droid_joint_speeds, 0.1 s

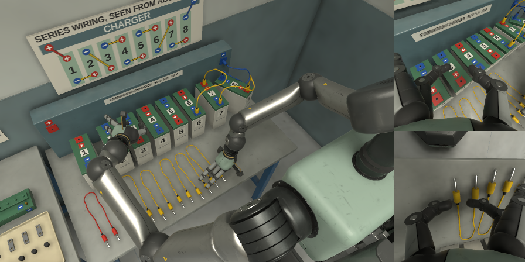R joints 69 11 -108 87 -56 -16 65, 426 43 774, -1 19 -98, -11 98 19, 25, tips 0 -22 129, 23 103 129, 0 20 130, -23 102 129. L joints 21 34 7 91 -69 -20 129, 678 310 1024, 69 -49 -53, -61 -79 -6, 33, tips 0 26 145, 23 -103 129, 0 -25 146, -23 -101 130. Torso joints 813. Base. Camera 7 451 1918, 48 -31 -82, -51 -86 2

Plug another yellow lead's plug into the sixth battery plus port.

[-0.01, 0.01, 0.00, 0.04, 0.00, -0.02, 0.02, 0.80, 0.000, 0.000, 0.000, 0.000, 0.000, 0.000, 0.000, 0.000, 0.000, 0.000, 0.000, 0.000, 0.00, 0.00, 0.00, 0.00, 0.00, 0.00, 0.00, 0.74, 0.000, 0.000, 0.000, 0.000, 0.000, 0.000, 0.000, 0.000, 0.000, 0.000, 0.000, 0.000, 0.000, 0.000, 0.000, 0.00]
